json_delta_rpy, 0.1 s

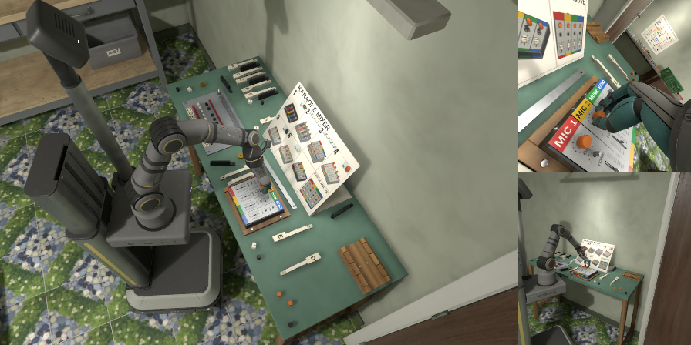R 461 79 64, 0 0 -100, 39 -92 0, 7, tips 12 28 105, 20 47 105, 5 48 105. Base. Camera 401 -559 1247, 3 51 -86, 100 -5 1

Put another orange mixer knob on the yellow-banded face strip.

{"arm": {"grip": 0.10, "thumb": {"thumb_x": 1.0, "thumb_y": -1.1, "thumb_z": 0.0}, "index": {"index_x": 0.2, "index_y": 2.1, "index_z": 0.1}, "middle": {"middle_x": 0.0, "middle_y": 2.1, "middle_z": 0.1}}}
